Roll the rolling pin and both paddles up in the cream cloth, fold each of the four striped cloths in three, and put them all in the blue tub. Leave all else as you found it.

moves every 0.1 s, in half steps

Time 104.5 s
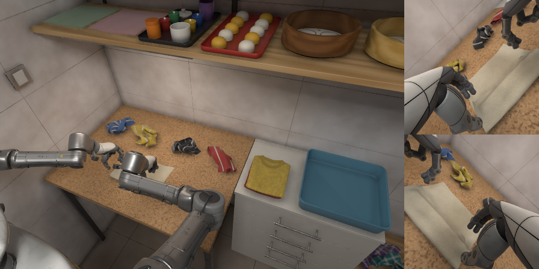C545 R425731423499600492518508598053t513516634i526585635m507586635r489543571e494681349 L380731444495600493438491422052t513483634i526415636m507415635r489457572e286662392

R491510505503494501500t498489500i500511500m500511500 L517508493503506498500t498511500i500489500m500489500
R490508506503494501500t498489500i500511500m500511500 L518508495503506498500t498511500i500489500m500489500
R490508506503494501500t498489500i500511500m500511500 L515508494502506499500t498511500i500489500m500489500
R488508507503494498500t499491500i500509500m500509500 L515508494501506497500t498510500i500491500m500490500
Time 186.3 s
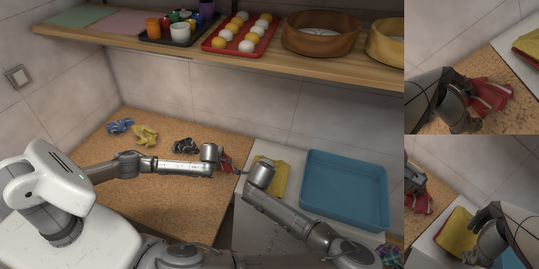C545 R549717404504600509542490590045t514520634i525581635m507581636r489543571e574656296 L507744447500600501475502403050t513482634i526417636m507416635r489457571e411693409

L497514499
L497512499
L497512499
L497512499501500502500
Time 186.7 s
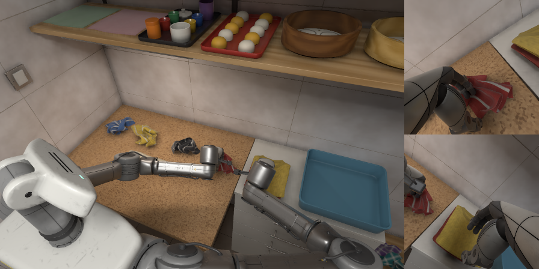C545 R549717404504600509542490590045t514520634i525581635m507581636r489543571e574656296 L507747447501600502476502403050t513482634i526417636m507416635r489457571e412694408

L496508498i500499500
L497504499500500500500
L497500499
hold
hold
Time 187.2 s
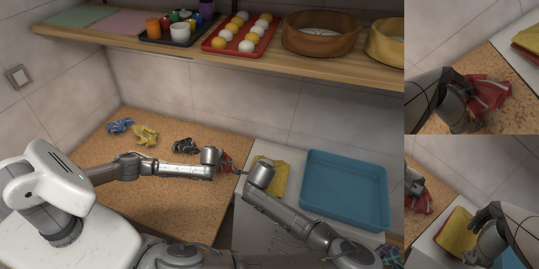C545 R549717404504600509542490590045t514520634i525581635m507581636r489543571e574656296 L507748447500600502476502403050t513482634i526417636m507416635r489457571e412695408

hold
L497500499
L497502499
L497506499
L497508499
L497510499
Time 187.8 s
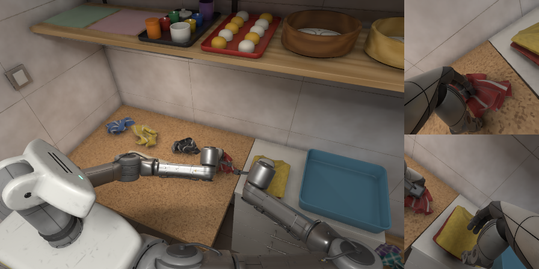C545 R549717404504600509542490590045t514520634i525581635m507581636r489543571e574656296 L508748447501600503476503403050t513482634i526417635m507416635r489457571e412695407

hold
Li500498499
hold
Li500498500
hold
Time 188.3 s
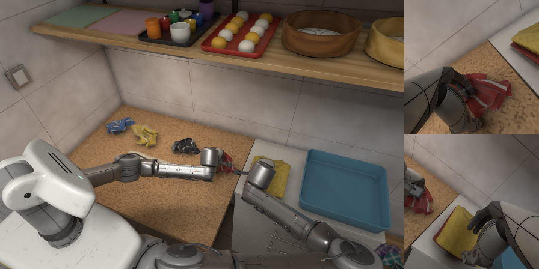C545 R549717404504600509541490590045t514520634i525581635m507581636r489543571e574657296 L508748447501600503476504403050t513482634i525417634m507416635r489457571e412695407

hold
Lt500497500i500502501m500503500
L497506502t501495500i500504501m500505500
L498506505
L498508505t501496500i500504500m500505500
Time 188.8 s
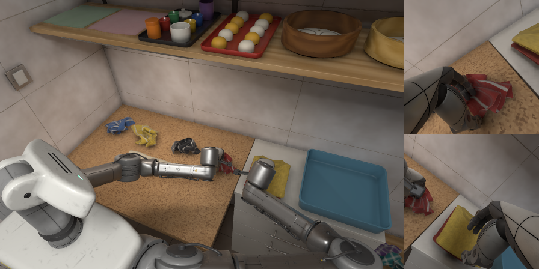C545 R549717404504600509542490590045t514520634i525581635m507581636r489543571e574657296 L508748448501600503476504403042t514478634i525420635m507420635r489457571e412695407

L498508504t500497500i500504500m500505500
L498508504t500497500m500504500
L498508505t500497500i500503501m500505500
L497506506t501497500m500504500
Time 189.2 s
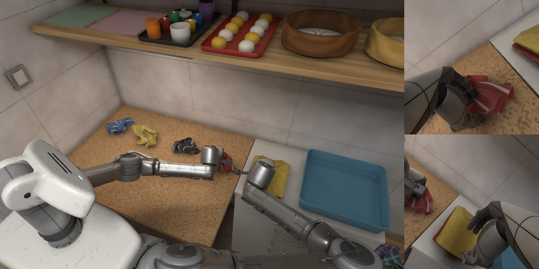C545 R549717404504600509542490590045t514520634i525581635m507581636r489543571e574657296 L508748449501600503476504403033t514475634i525425635m506427635r489457571e413694407

L497506506t501497500i500502501m500504500
L497508506t501497500i500503500m500504500
L498508505t500497500i500503500m500504500
L498506504t501497501i500502501m500504501
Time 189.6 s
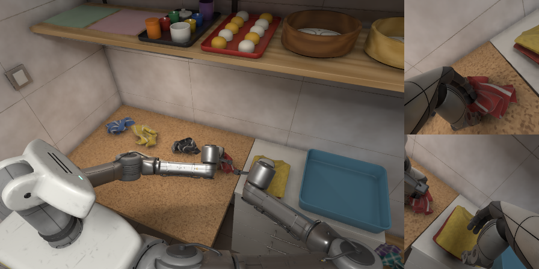C545 R549717404504600509542490590045t514520634i525581635m507581636r489543571e574657296 L509748451501600503476503403024t515472634i525430634m506432635r489457571e413694407

L498506504t501496500i500501501m500504500
L497506506t501496500i501502501m500505500
L497508506t501495500i501503501m500505500
L497506506t501496500m500505500
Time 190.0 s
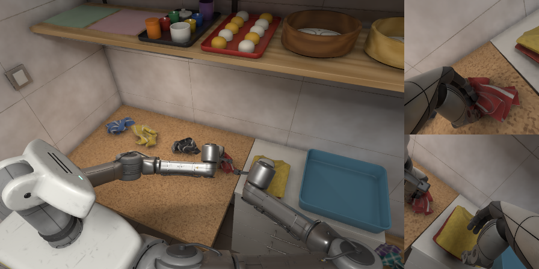C545 R549717404504600509542490590045t514520634i525581635m507581636r489543571e574657296 L509748452501600503476503403014t516467634i526435635m506438635r489457571e414693407

L498506505t501495500i500503501m500505500
L498508505t501495500i500503501m500505500
Lt501495500i500503501m500505500
Lt501495500i500503501m500505500
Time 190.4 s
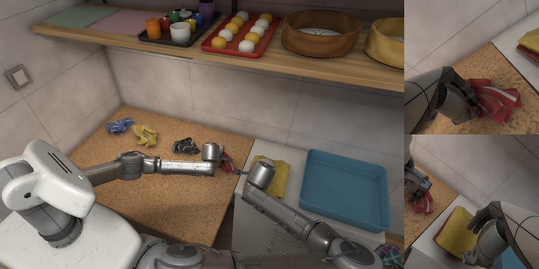C545 R549717404504600509541490590045t514520634i525581635m507581636r489543571e574657296 L509748453501600503476503403004t516462635i525441635m506444636r489457571e415693407

L497508499t501495500i500504500m500505500
Lt501494500i501500500m500505500
L496508498t501493500i500499500
Lt501493498i500503499m500503498
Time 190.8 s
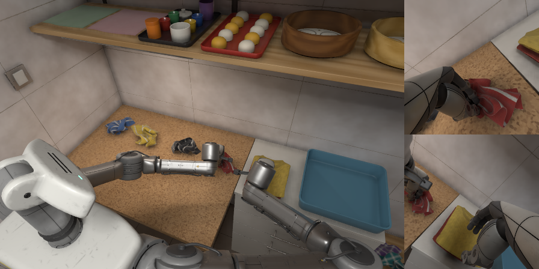C545 R549717404504600509541490590045t514520634i525581635m507581636r489543571e574657296 L509748453501600503476503403000t517460636i526442636m507446637r489457571e415693407

Lt502486495i499508498m499507496r500499498
Lt502480493i498511497m499511494r500500497
Lt503478492i498509497m499512494r500500497
Lt502478492m499511494r500500497
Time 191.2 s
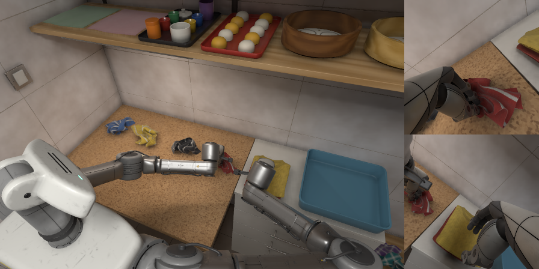C545 R549717404504600509542490590045t514520634i525581635m507581636r489543571e574657296 L509748453500600502476502403000t517460635i526446635m508446637r489457568e415693407

Lt503478492r500500497
Lt503478492r500500497
Lt503478492r500500497
L497500499t503478492r500499497
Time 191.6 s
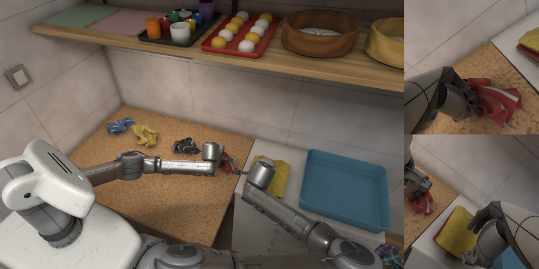C545 R549717404504600509542490590045t514520634i525581635m507581636r489543571e574657296 L509748453500600502476502403000t517460635i526446635m507446637r489456564e415693407

Lt503478492r500499497
Lt502478492
L496496498t503478492r500499498
L496492498t503478492
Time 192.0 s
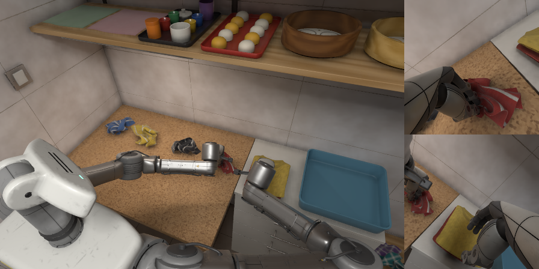C545 R549717404504600509542490590045t514520634i525581635m507581636r489543571e574656296 L509748453500600502476502403000t517460635i526446635m507446637r489455561e414693408

L496488498t502478492r500499499
L496484498t502478492r500499499
L496484498t502478492
L496484498t502478492
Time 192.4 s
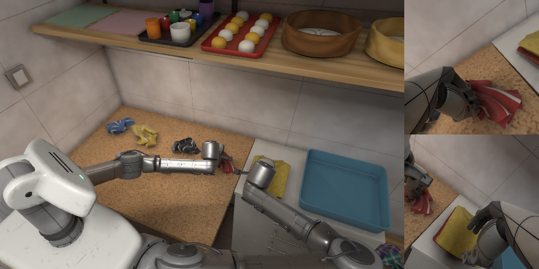C545 R549717404504600509542490590045t514520634i525581635m507581636r489543571e574656296 L509745453500600502476502403000t517460635i526446635m507446637r489454560e414692408

L496486498t502478492
L498484497t502478492
L498484497t502478492
L498486497t502478492
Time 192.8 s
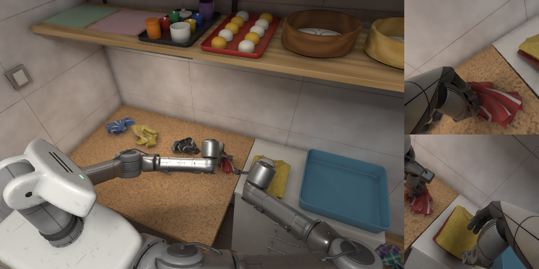C545 R549717404504600509542490590045t514520634i525581635m507581636r489543571e574656296 L509743452500600502476502403000t517460635i526446635m507446637r489454560e414692409

L496488498t502478492
L496488498t502478492
L496490498t502478492
L496492498t502478492
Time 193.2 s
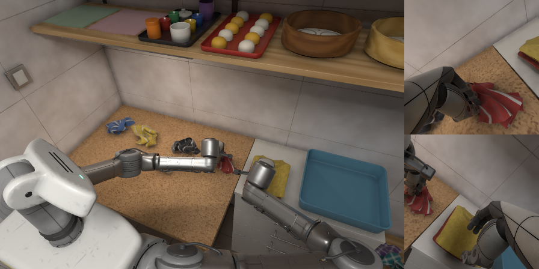C545 R549717404504600509542490590045t514520634i525581635m507581636r489543571e574656296 L508741452500600502476502403000t517460635i526446635m507446637r489454560e413691409

Lt502478492
Lt502478492
Lt502478492
Lt502478492
R496498498502498499500 L494494497t502478492
R494496494503496498500 L488488495502502499500t502478492
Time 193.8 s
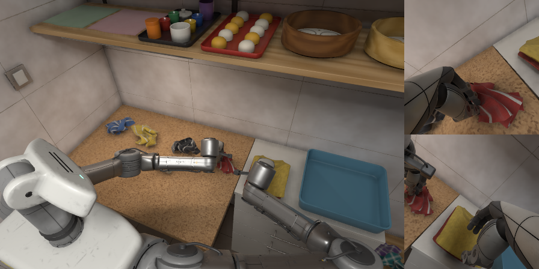C545 R549717404504599510541490591045t514520634i525581635m507581636r489543571e574657296 L508740452500600502476502403000t517460635i526446635m507446637r489454560e413691410

R494496490503494498500 L479482491502504499500t502478492
R490494487505492497500 L471476489502506499500t502478492
R489496485506490499500 L464472488503506501500t502478492
R490494483508488498500 L461468488504506500500t502479492e461498520
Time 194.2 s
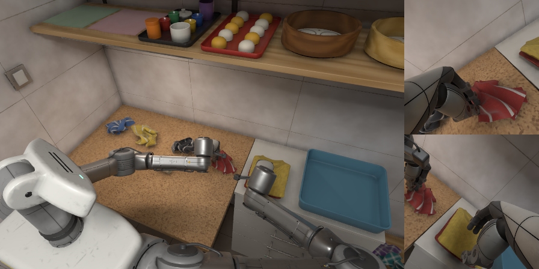C545 R547716402505599514535486593045t514520634i525581635m507581636r489543571e574656292 L502735450501600505472505404000t517460635i526446635m508446637r489454560e406692412

R489494481508488498500 L462464485503506498500t502479492
R487494482510488497500 L462464485503508498500t502479492
R486496483508488498500 L462462485503508498500t502479492
R486496483508488498500 L462462485504508500500t502478492
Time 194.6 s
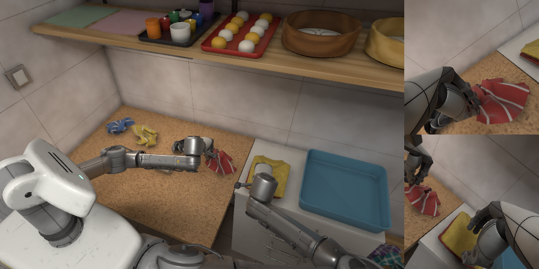C545 R546716399505598519527480594045t514520634i525581635m507581636r489543571e574656286 L496729447503600508467508406000t517460635i526446635m507446636r489454560e397693416

R487496485508488498500 L464462486504508500500t502478492
R488494484508488498500 L464462486503506498500t502479492
R487494485508488498500 L464460486503506498500t502479492
R484494484506488499500 L466460485503508498500t502479492e468488513
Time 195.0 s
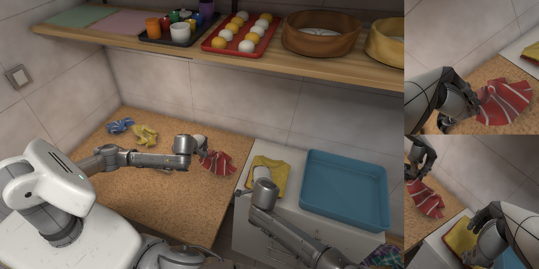C545 R543715396505596526518474595045t514520634i525581635m507581636r489543571e574655280 L488720444505599511462512408000t517460635i526446635m507446636r489454560e389692418

R484496484506490499500 L468460484506508499500t502478492e469486515
R487496485506490499500 L471460485506508499500t502478492
R487496485508490498500 L471460485505508497500t502479492
R485494486508488498500 L471458485505508497500t502479492
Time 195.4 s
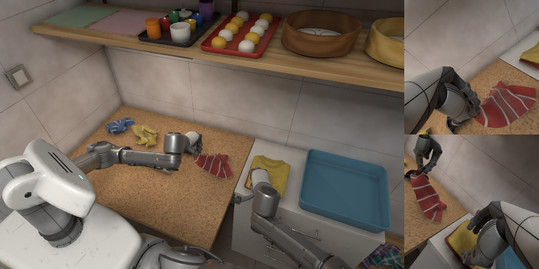C545 R540714393504595531510469594045t514520634i525581635m507581636r489543571e573655276 L482712441508599515457517411000t517460635i526446635m507446636r489454560e382690421

R484496484507488501500 L470458483505508497500t502479492
R483496487507490501500 L472456484505508497500t502479492
R483498487506490499500 L472456484505506497500t502478492
R480496486506490499500 L472458484505508497500t502478492e476482511
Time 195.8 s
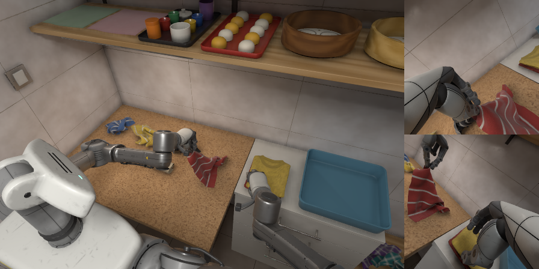C545 R537714390502593536503464593045t514520634i525581635m507581636r489543571e572655272 L477703438511598519453522414000t517460635i526446635m507446636r489454560e377688422

R480494489507490501500 L473456485505508497500t502479492
R477496488507490501500 L473454485507508496500t502479492
R478498490507490501500 L472454484507508496500t502479492
R478496490505490502500 L474456483507508496500t502479492
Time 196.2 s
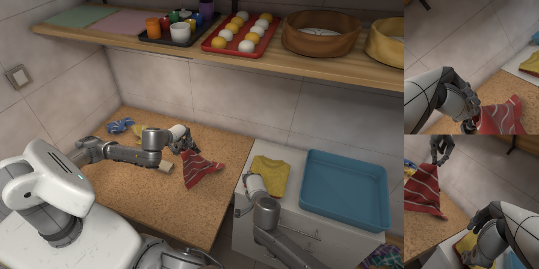C545 R533713388499591540496460591045t514520634i525581635m507581636r489543571e571657268 L472694435515596523448527419000t517460635i526446635m507446636r489454560e372685424

R478496490505490502500 L475454484507508496500t502479492
R478496490506490499500 L475454484507508496500t502479492
R475496489507492501500 L477452483506508494500t502479492e480478509
R476496490505492502500 L477452483506508494500t502479492
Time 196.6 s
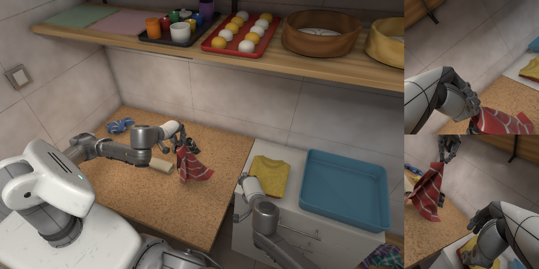C545 R529712387496590544491456589045t514520634i525581635m507581636r489543571e570659265 L468684432520594526445533423000t517460635i526446635m507446636r489454560e367682426

R476496490505490502500 L479454484507508496500t502479492
R477496492505492502500 L480458486507506496500t502479492
R480498493505494502500 L484464488505506497500t502479492
R484498495503494501500 L488470491505504497500t502479492
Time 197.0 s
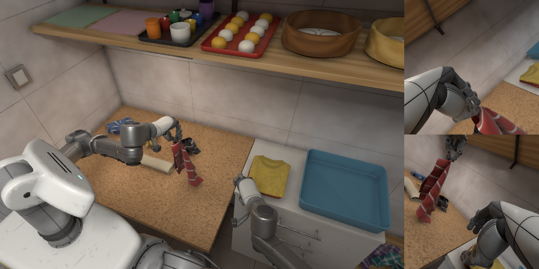C545 R525712385493588547487453587045t514520634i525581635m507581636r489543571e569662263 L465677430523593529443537427000t517460635i526446635m507446636r489454560e364678427

R489498497 L492480493502504496500t502479492
L494490497t502479492
L495498498500500500500t502479492
R497498499502500499500 Lt502479492
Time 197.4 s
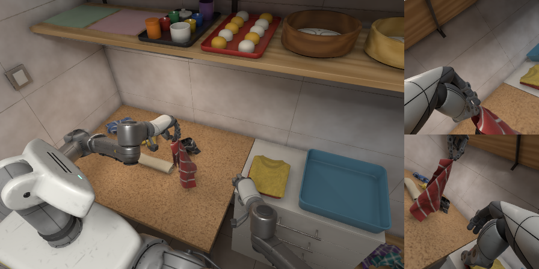C545 R524712385492588547485452587045t514520634i525581635m507581636r489543571e569662263 L464674429524592530442539428000t517460635i526446635m507446636r489454560e363677428

Re502498503 L499498498t502479492
Lt502479492
Lt502479492
Lt502479492
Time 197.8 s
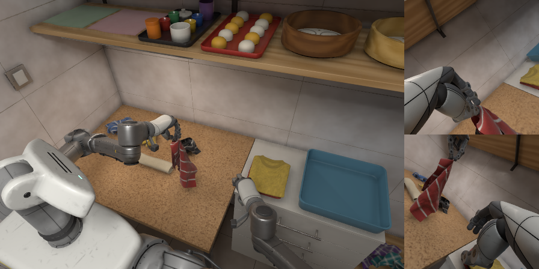C545 R524712385492588547485452586045t514520634i525581635m507581636r489543571e569662263 L464674429524592530442539428000t517460635i526446635m507446636r489454560e364677428

Lt502479492
Lt502479492
Lt502479492
Lt502479492
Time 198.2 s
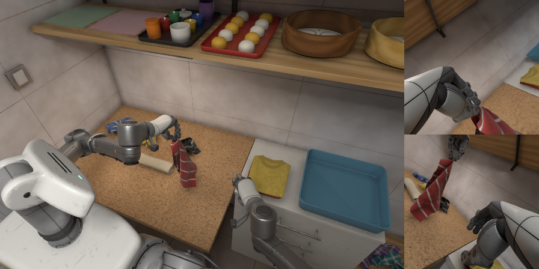C545 R524712385492588547485452586045t514520634i525581635m507581636r489543571e569662263 L464674429524592530442539428000t517460635i526446635m507446636r489454560e364677428

Lt502479492
Lt502479492
Lt502479492
Lt502479492
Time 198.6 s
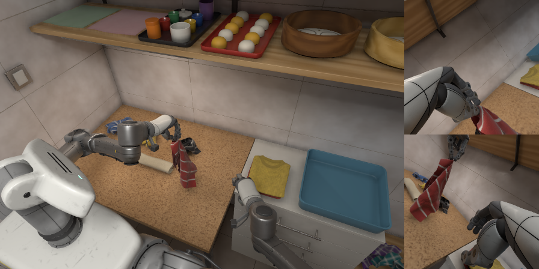C545 R524712385492588547485452586045t514520634i525581635m507581636r489543571e569662263 L464674429524592530442539428000t517460635i526446635m507446636r489454560e364677428

Lt502479492
Lt502479492
Lt502479492
Lt502479492
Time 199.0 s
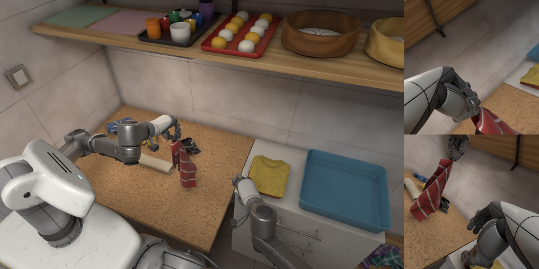C545 R524712385492588547485452586045t514520634i525581635m507581636r489543571e569662263 L464674429524592530442539428000t517460635i526446635m507446636r489454560e364677428

Lt502479492
Lt502479492
Lt502479492
Lt502479492
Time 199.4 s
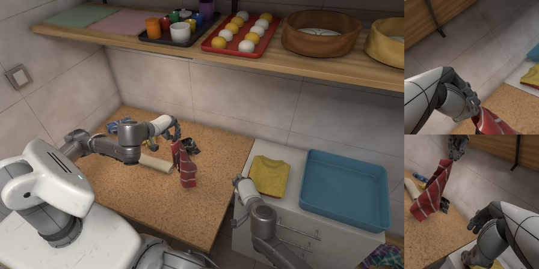C545 R524712385492588547485452586045t514520634i525581635m507581636r489543571e569662263 L464674429524592530442539428000t517460635i526446635m507446636r489454560e364677428

Lt502479492
Lt502479492
Lt502479492
Lt502479492
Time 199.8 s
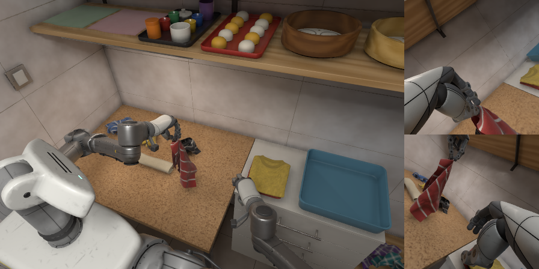C545 R524712385492588547485452586045t514520634i525581635m507581636r489543571e569662263 L464674429524592530442539428000t517460635i526446635m507446636r489454560e364677428

Lt502479492
Lt502479492
Lt502479492
Lt502479492
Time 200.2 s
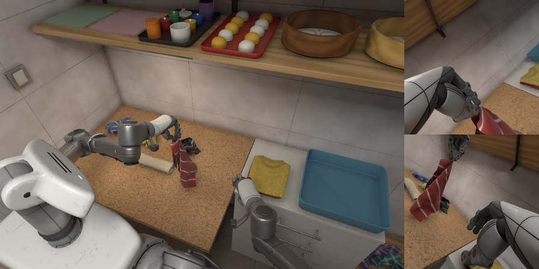C545 R524712385492588547485452586045t514520634i525581635m507581636r489543571e569662263 L464674429524592530442539428000t517460635i526446635m507446636r489454560e364677428

Lt502479492
Lt502479492
Lt502479492
Lt502479492
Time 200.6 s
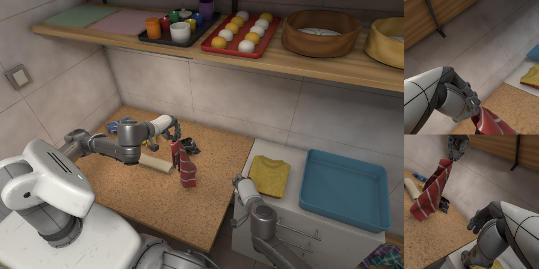C545 R524712385492588547485452586045t514520634i525581635m507581636r489543571e569662263 L464674429524592530442539428000t517460635i526446635m507446636r489454560e364677428

Lt502479492
Lt502479492
Lt502479492
Lt502479492
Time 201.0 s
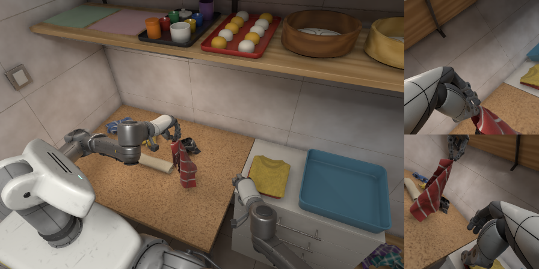C545 R524712385492588547485452586045t514520634i525581635m507581636r489543571e569662263 L464674429524592530442539428000t517460635i526446635m507446636r489454560e364677428

Lt502479492
Rt500499500i500501500 Lt502479492
R497496499498504505500t500498500i500503500m500502499 L499494498t502479492
R499496498497508511500 L499486498503498498500t502479492
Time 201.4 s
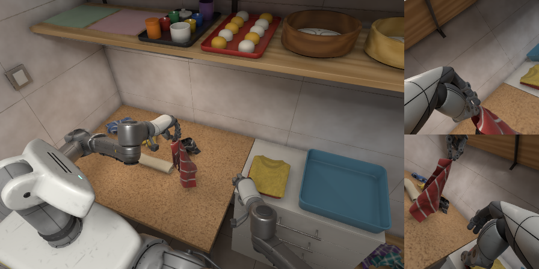C545 R524712385491588547488452587047t513519634i525583635m507582635r489543571e569662263 L464674429524592530442539428000t517460635i526446635m507446636r489454560e364677428

R499496498496512518500t500498500m500502500 L502478499505496497500t502479492
R499496498498514524500 L503472498506494494500t502479492
R499496498498518529500 L505468497506492494500t502479492
R500494500496520530500 L506466499509492495500t502479492e526480509
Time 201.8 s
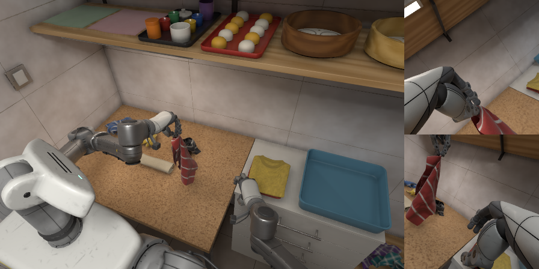C545 R524711385482587547503453588050t513518634i525584635m507584635r489543571e568665261 L465669429526590535446543428000t517460635i526446635m507446636r489454560e368676429

R498494501496520530500 L508464498509492495500t502479492e527476510
R497496502497520531500 L506464499509492495500t502479492
R497496502499518531500 L504466500507494496500t502479492
R494496501498518529500 L506468499507494496500t502479492
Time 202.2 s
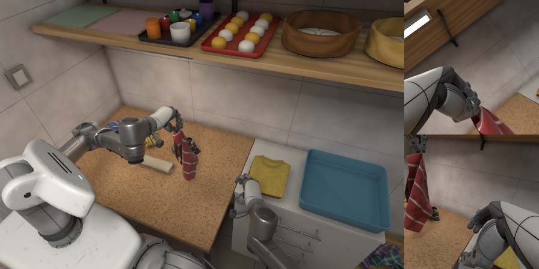C545 R523711386468581548528459587050t513518634i525584635m507584635r489543571e566670259 L468661430527587542452550428000t517460635i526446635m507446636r489454560e374671430

R494496501500518528500 L505468497507492496500t502479492
R494498501500518528500 L505468497509492495500t502479492
R494498501499516526500 L504470500507494496500t502479492
R492498502500516525500 L504472500507494496500t502479492
